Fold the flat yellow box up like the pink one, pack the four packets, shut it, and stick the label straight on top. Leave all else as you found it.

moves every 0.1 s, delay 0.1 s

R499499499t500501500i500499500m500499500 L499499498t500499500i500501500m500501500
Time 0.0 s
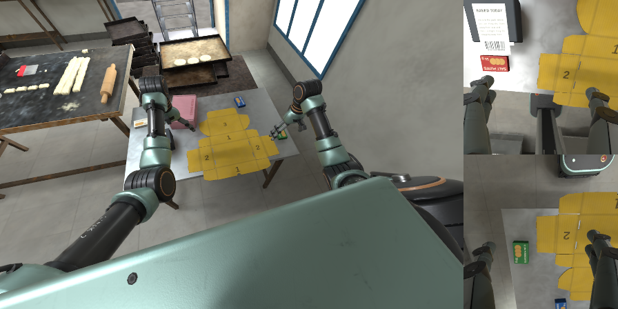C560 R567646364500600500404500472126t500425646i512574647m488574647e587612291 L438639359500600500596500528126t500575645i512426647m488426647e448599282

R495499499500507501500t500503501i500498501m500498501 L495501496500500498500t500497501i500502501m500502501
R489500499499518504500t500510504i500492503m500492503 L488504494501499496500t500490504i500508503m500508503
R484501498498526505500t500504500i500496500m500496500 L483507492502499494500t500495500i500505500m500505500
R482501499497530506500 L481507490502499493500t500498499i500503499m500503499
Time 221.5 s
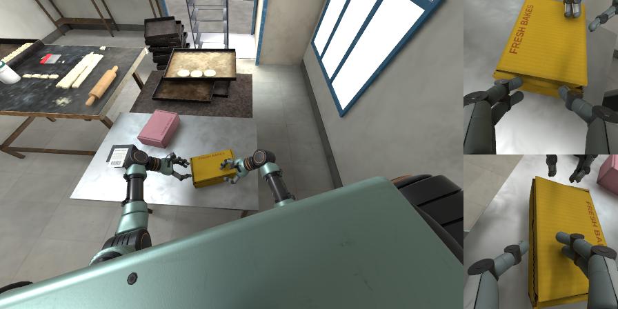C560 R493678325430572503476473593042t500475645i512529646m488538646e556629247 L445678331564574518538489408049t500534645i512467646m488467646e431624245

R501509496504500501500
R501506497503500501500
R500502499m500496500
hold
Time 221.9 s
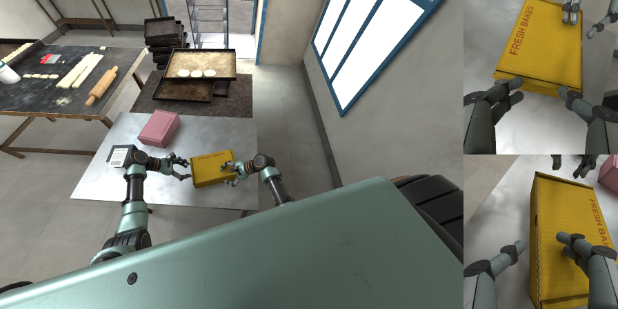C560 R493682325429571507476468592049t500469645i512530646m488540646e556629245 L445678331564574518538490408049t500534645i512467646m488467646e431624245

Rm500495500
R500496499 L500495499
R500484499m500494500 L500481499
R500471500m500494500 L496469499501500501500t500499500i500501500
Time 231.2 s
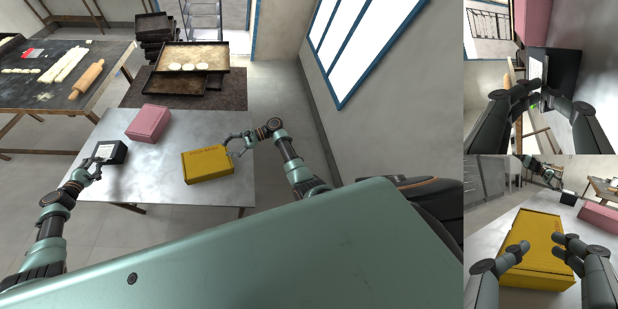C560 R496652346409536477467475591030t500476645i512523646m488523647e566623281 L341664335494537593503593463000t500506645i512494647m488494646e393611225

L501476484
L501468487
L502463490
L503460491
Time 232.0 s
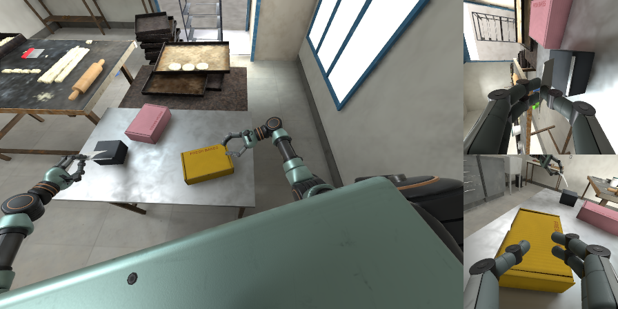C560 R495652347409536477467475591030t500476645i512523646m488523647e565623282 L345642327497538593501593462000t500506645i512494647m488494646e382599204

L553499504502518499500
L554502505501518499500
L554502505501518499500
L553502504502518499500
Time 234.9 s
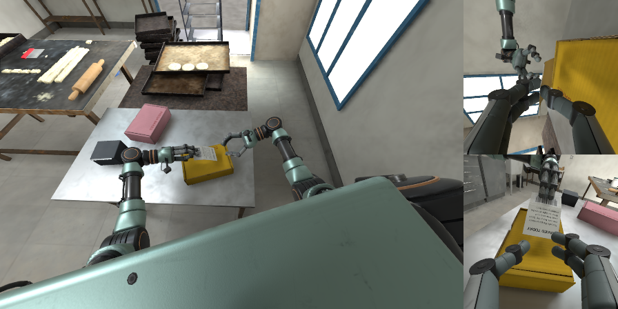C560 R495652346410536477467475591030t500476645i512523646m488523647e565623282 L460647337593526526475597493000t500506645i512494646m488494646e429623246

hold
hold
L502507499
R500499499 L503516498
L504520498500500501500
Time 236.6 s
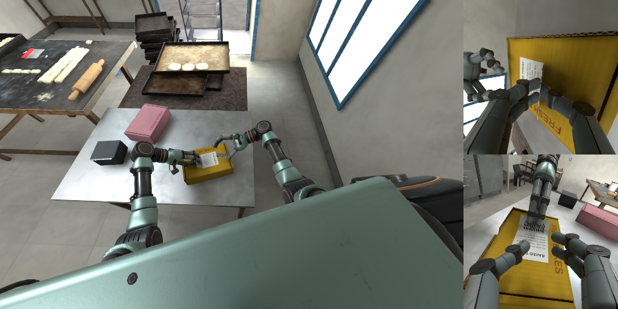C560 R483656346408535479468469589030t500476645i512523646m488523647e555623282 L459663336573566521437575482000t500506645i512494646m488494646e438624247

R477514497
R487512498502500500500
R494510498
R496509498
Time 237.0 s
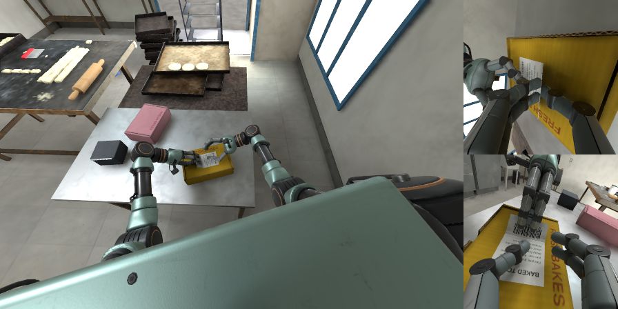C560 R472662346408535481468464588030t500476645i512523646m488523647e548622283 L459664336573565521437576482000t500506645i512494646m488494646e438624247

R497509498500501500500
R498506499
R500505499
Rt500497501
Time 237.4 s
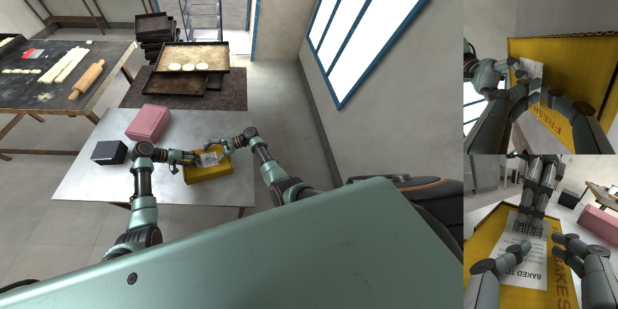C560 R471664346408534481468464588028t500478644i512523646m488523647e546622284 L459664336573566521437576482000t500506645i512494646m488494646e438624247

Rt500497502
Rt500496502 Lt500490495i500509496m500509496
L501499499t500497499i500503499m500503499
Rt500495502 L501498500t500501500i500499500m500499500
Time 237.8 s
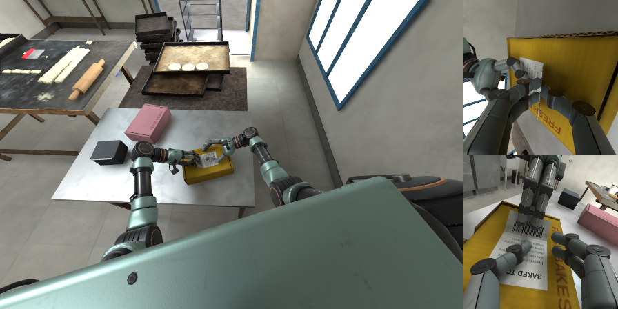C560 R471664346408534481468464588028t500478645i512523646m488523647e546622284 L459664336573566521437576482000t500506645i512494646m488494646e438624248

L502498500t500502500i500498500m500498500
Rt500495502 L502498500t500500499i500500499m500500499
Rt500495502 L502497500t500501500i500499500m500499500
Rt500494502 Lt500504500i500496500m500496500
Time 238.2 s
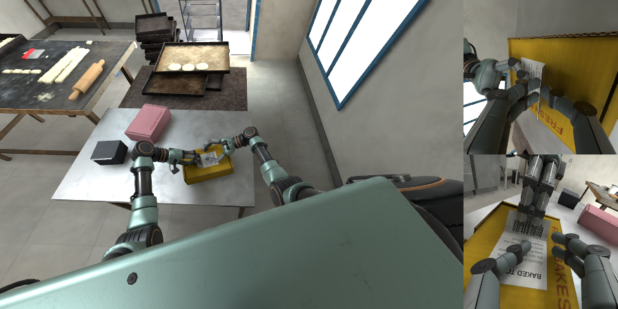C560 R471664346408534481468464588028t500478645i512523646m488523647e546622284 L460663337573566521437576482000t500508645i512493646m488492646e438624248

L501497500t500511500i500491500m500491500
Lt500512500i500491500
Rt500493502 Lt500511500
Lt500508500
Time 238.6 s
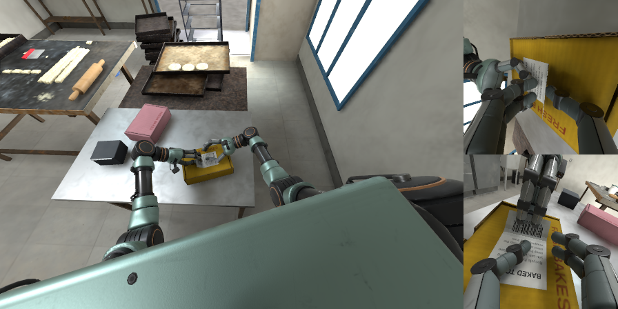C560 R471664346408534481468464588028t500477645i512523646m488523647e546622284 L460662337573566521437576482013t500516645i512486646m488486646e439624248

Lt500505501
Lt500503501
Lt500502502
Rt500492501 Lt500501502
L498500499
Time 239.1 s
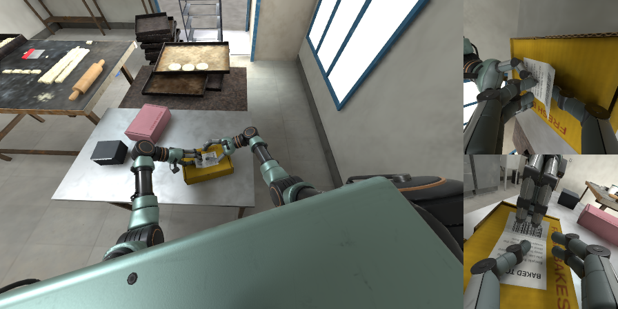C560 R471664346408534481468464588029t500477645i512523646m488523647e546622284 L460662337573566521437576482020t500521645i512483646m488483646e439624248

Rt500492502 L496500498t500502501i500501500
L494500498t500500501i500499500m500499500
R500500500500500500500 L500500500
R500500499 Li500499500
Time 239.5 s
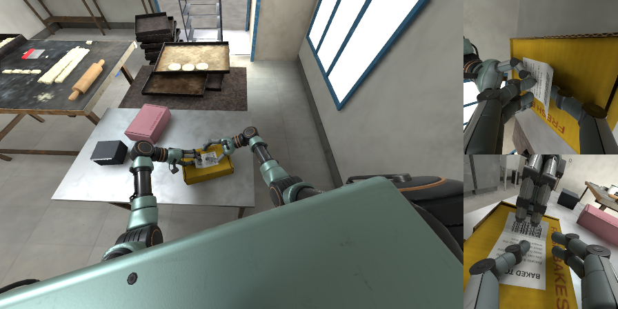C560 R470664346408534481469464588030t500476645i512523646m488523647e546622284 L459662336573565520437576482019t500519646i512483646m488483646e438624247

Lt500501500
L501499500
hold
Rt500496501 Lt500501500
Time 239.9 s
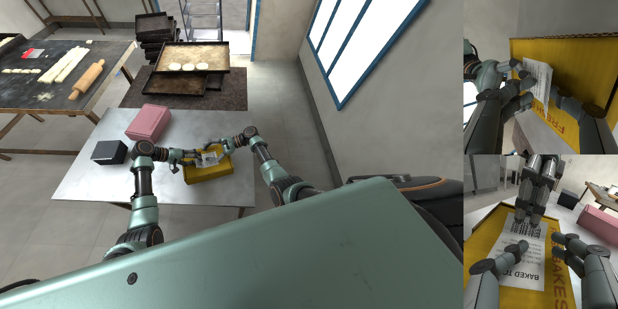C560 R471663346408534481469464588032t500474646i512523646m488523647e547622284 L460662336573566520437575482019t500519646i512482647m488482646e439624247

Lt500502500i500499500m500499500
R501503498 Lt500502500
R501505497501500499500t500497500 L500498499t500502500
R501507497 Lt500502500
R502509497501500498500
Rt500496501
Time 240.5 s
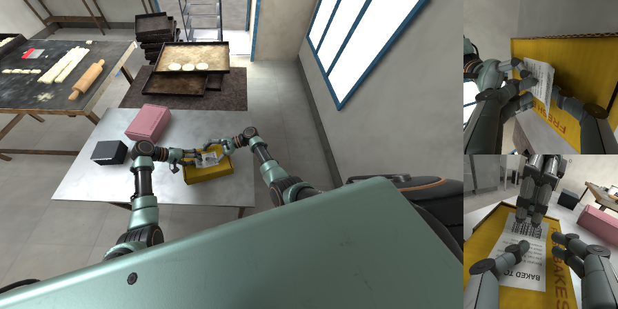C560 R470664346408534481469464588030t500476645i512523646m488523647e546622284 L460662336573566521437576482022t500521646i512481647m488482646e439624248

hold
Rt500494502
Lt500499499
hold
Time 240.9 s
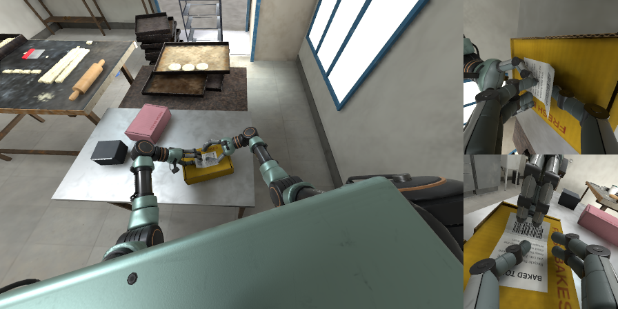C559 R470664346408534481468464588028t500477645i512523646m488523647e546622285 L460662337573565521437576482023t500522646i512481647m488482646e439624248

Rt500493502 L498499500t500499500
L496499499
L494499499
L494500499
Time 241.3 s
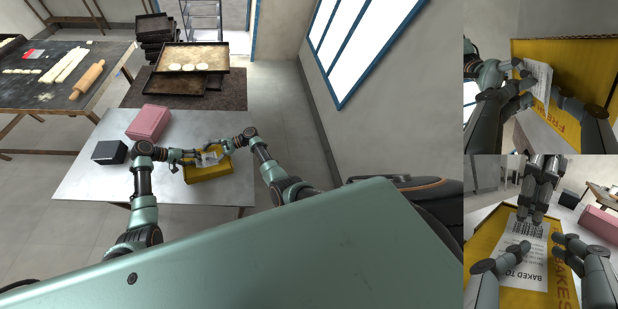C559 R470664346408534481468464588029t500477645i512523646m488523647e546622285 L459661336573566521437576482022t500521645i512481647m488482646e438624248

Rt500492503 L494500499
L495500499
L495500498
Rt500491502 L494500498
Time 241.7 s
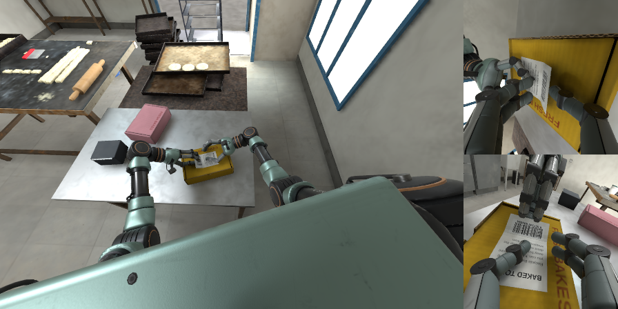C559 R470664346408534481468464588029t500477645i512523646m488523647e546622285 L457662336573566521437576482022t500520645i512481647m488482646e436624248

L494500498
L494499499
hold
hold
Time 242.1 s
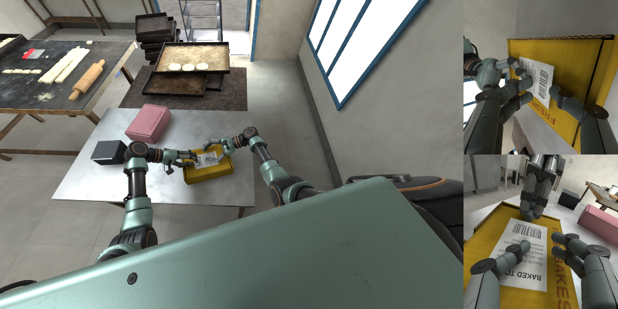C559 R471664346408534481468464588029t500477645i512523646m488523647e546622285 L455662335573565521437576482022t500520645i512481647m488482646e434624247

L500500500
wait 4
L500501500
hold
hold
hold
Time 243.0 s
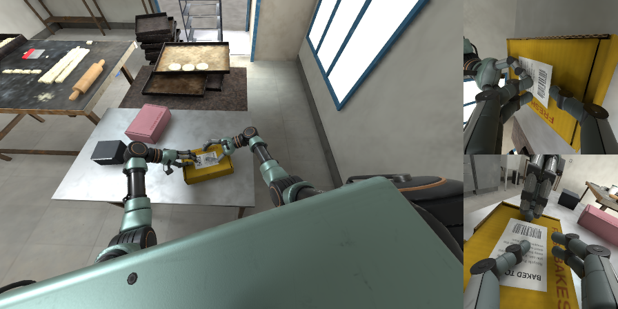C559 R470664346408534481468464588029t500477645i512523646m488523647e546622285 L454662335573566521437576482022t500520645i512481647m488482646e434624247

Rt500492501 L498498503490492493500t500501500i500499500m500499500
L496496505480485486500i500498500m500498500
L495494507474480482500
L496494507473479481500t500502500i500498500m500498500
